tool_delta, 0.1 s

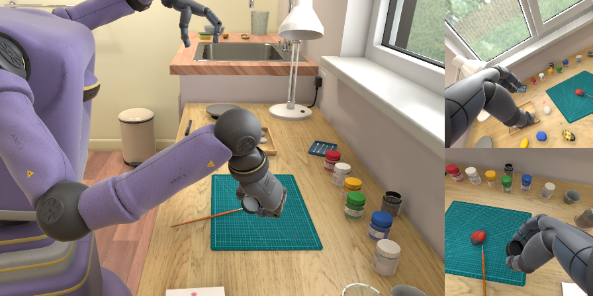R 64 381 579, -30 81 51, 87 45 -20, 31, tips 17 15 105, 26 62 107, 7 62 107. L -54 132 943, 15 96 -24, -99 13 -8, 57, tips 17 -5 106, 26 -78 106, 7 -78 106. Camera 471, 0 42 91, 100 -1 0

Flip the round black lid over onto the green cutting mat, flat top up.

R525483505513513502485t500508499i500495498m500498499 L504498511503508504507t500505499i500498500m500499500
